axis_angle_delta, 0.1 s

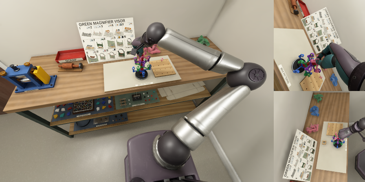R 567 54 224, 23 -17 -96, 82 56 10, 0, tips 14 41 124, 17 50 125, 6 45 62, -10 43 56, -22 42 51. Base. Camera 14 143 642, 57 -8 -82, -13 -99 0

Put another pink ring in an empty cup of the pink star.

position: 0.0 0.0 -0.5; thumb: 0.1 0.9 -0.3; index: 0.1 -0.8 -0.2; middle: 0.0 0.0 0.0; ring: 0.0 0.0 0.0; little: 0.0 0.0 0.0
base: 0.0 0.0 0.0
